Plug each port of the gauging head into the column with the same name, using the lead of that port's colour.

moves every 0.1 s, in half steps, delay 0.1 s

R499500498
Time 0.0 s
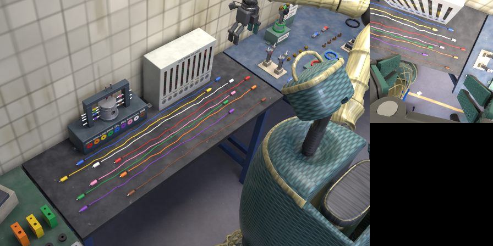C548 R580768625500600501573500568112e698715599

R491500490503500501500
R477500476503500503500
R456502451506500506500
R434504427512502511500e469472496
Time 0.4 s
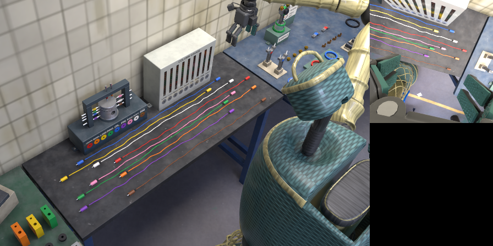C548 R577768622498600503573500568112e697714599

R418504411515502514500e456462494
R409506404515502514500e444452489
R408508402515500514500e436448485
R411508403514500516500e431446483
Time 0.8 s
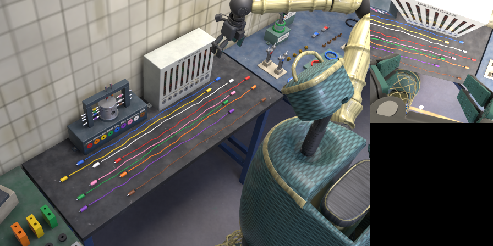C548 R559770602489598514574499567112e687705597

R420504413513502515500e434448480
R431504424511502513500e436454479
R444504439510500511500e445464480
R455502452507500508500e454470483
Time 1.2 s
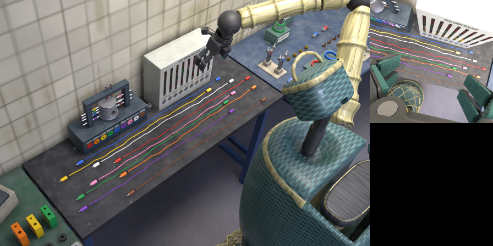C548 R544771586481596523575499566112e672694592

R467502465504500507500
R477500476
R489500487501500504500
R496500495
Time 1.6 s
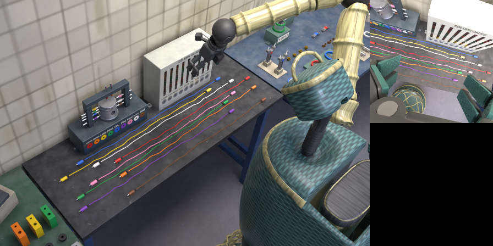C548 R536772578477593527575500566112e664688589

hold
hold
hold
B502500501
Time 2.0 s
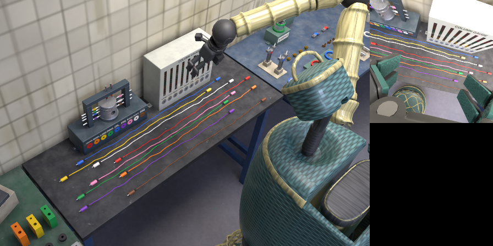C548 R536772577476593527575500566112e663688589

B511500504
B525500508
B534500511
B532500511
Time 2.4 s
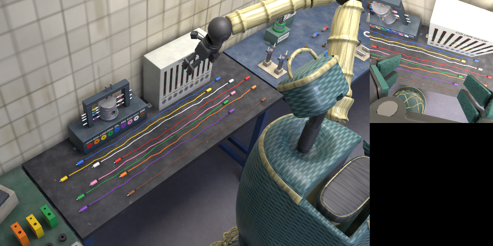C548 R532771579475593527574500567112e658688593

B521500507
hold
R507492489
hold
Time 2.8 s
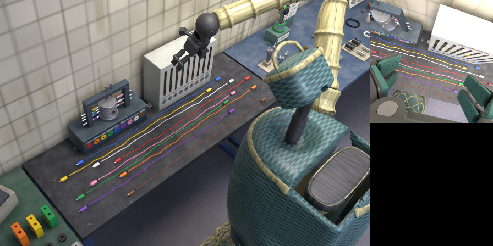C548 R522772585475593526573500569112e648688601

hold
hold
hold
hold
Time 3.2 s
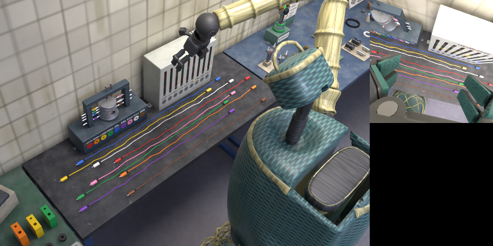C548 R521772585475593526573500569112e648688601

hold
hold
hold
R510514505499508498460
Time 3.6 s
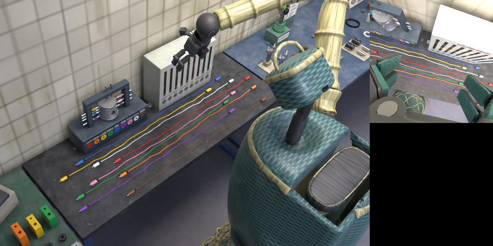C548 R521772585475593526573500569112e649688601

R521532514497520497460
R539556527494534496460e504506505
R552578537492548494460e504512511
R563594544490556495466e503516516
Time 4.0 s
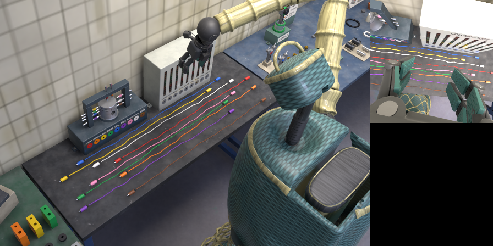C548 R528781590483595527585500553061e649688601

R568598545487560494500e504520518
R568600545488562496500e508526523
R568600547489562497500e511534528
R568600547487562498500e516538530
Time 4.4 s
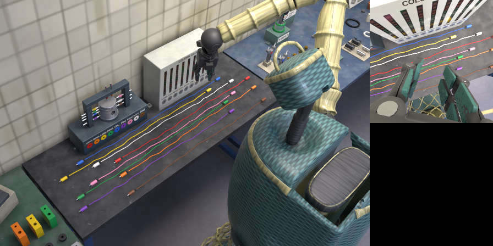C548 R542803600497597523599501510042e650693605

R568600545487560500500e521544531
R568602545488560502500e527550531
R565600544488560502500e534554533
R560596541491556503500e533554531
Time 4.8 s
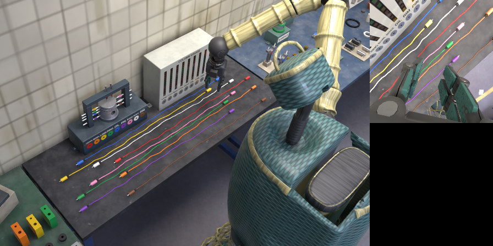C548 R557826610504599512593500464042e656703612

R555592539491550505500e534552527
R546584531493542504500e527546523
R535572522497532503500e517540520
R524562515499522503500
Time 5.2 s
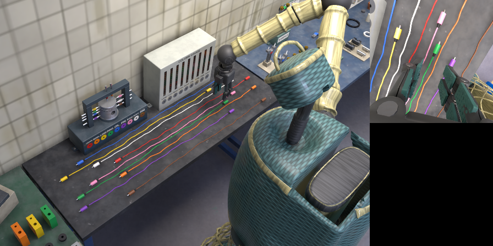C548 R569845618504600503575499434042e663715619

R514550510499512503500
R506534504
R503522501500502500500
R499512498
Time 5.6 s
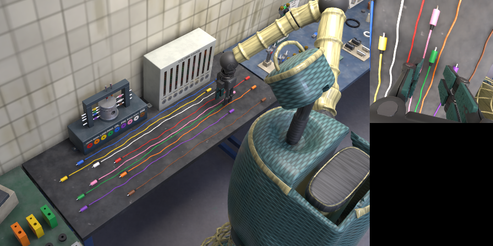C548 R572855620503600502569500428042e662720621

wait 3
R500498500
hold
R498498501
Re504504501
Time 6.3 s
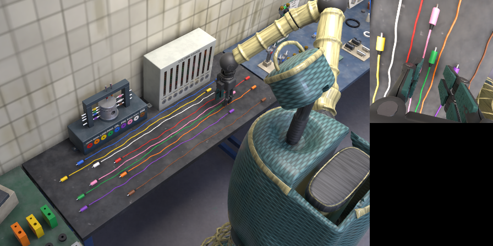C548 R572856620503600502569500427042e662721622

R499498498
hold
hold
R501514502494500508479
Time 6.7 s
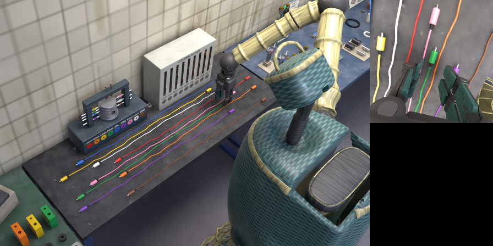C548 R571856620503600502569500427042e662721622

R501530504490500514500
R503534503490500509500
R500528500e501522510
R497516497e496512506
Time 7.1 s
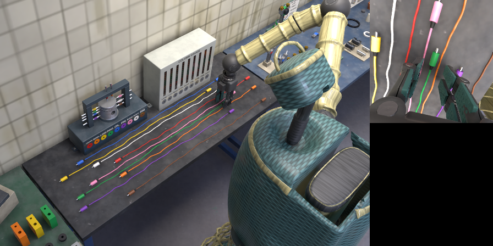C548 R572861621496600497569500427042e667727624

R498508494e497504503
R506502492e502502499
R511502490e506500498
R508510491e503504501
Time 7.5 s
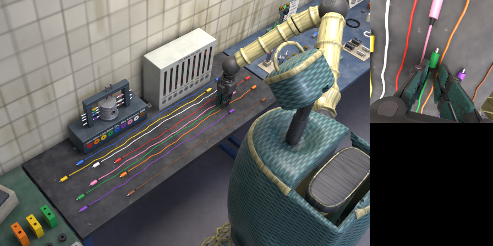C548 R572864620496600496569500428021e666729624

R500516494e496508506
R499512498e493506504
R499508498500500500490
R499508498498500501490
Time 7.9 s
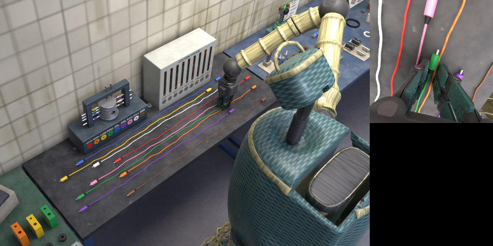C548 R573865619496600497569500427021e666729625

R499508498498500501492
R499508498498500501493
R501508497498500501493
R501508497498500501494
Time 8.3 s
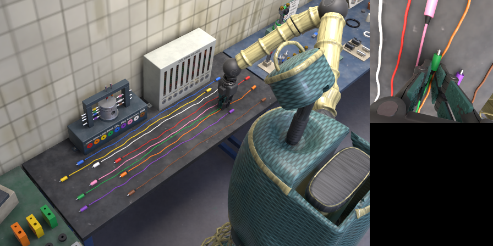C548 R573865619496600497569501427012e665729625

hold
hold
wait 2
R495490504
R486472509498494501500
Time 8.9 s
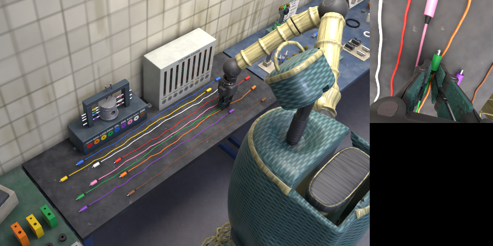C548 R573865619497600497569500428012e665729625

R465448514500474500500e494486496
R446434516502454499500e480482496
R437440514501438497500e463484502
R435456507502430499500e451490506
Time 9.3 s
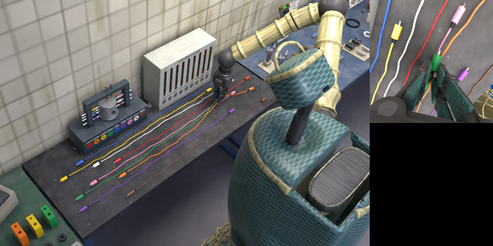C548 R564854623497600497585500447012e664726624

R434470499502426499500e446494507
R433478488503426501500e441496507
R432484474504426501500e439496506
R432486461504426501500e434494503
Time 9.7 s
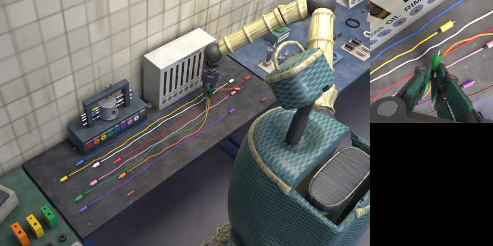C548 R550848621500600498600500500012e652724625

R434494452505430503500e435496502
R437500449503436503500e435500502
R443510456503444503500e437506502
R449518466503452503500e444510502
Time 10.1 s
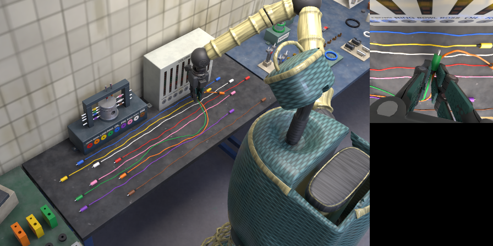C548 R537847612500600501590499544012e637723626

R456528483501466502500e451518506
R467534496501478502500
R480530502
R489520506501498502500
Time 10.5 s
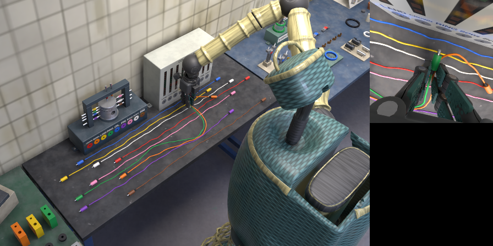C548 R527853608499600502573500568012e625726627

hold
R498502501500500500500
hold
hold
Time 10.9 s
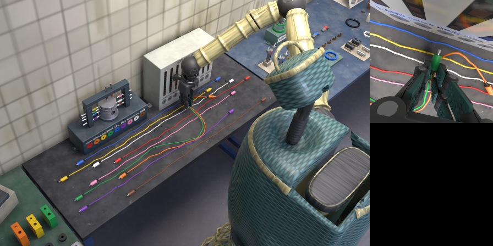C548 R526855609498600502573500568012e623728627

hold
hold
hold
R490500509
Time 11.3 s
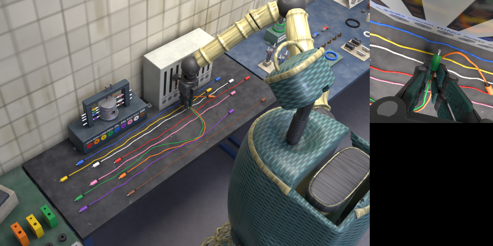C548 R526855609498600502573500568012e623728627

R483500518
R483500518
R487500513e497508503
R492498507
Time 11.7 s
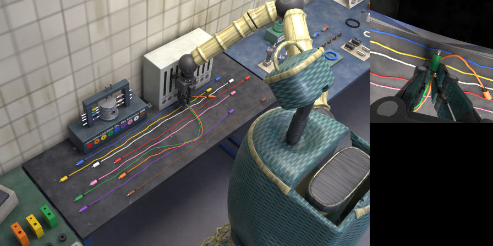C548 R523855612498600502573500568012e622728627

R494500506
R492500507
R492498509501500502500
R490496509507500508500
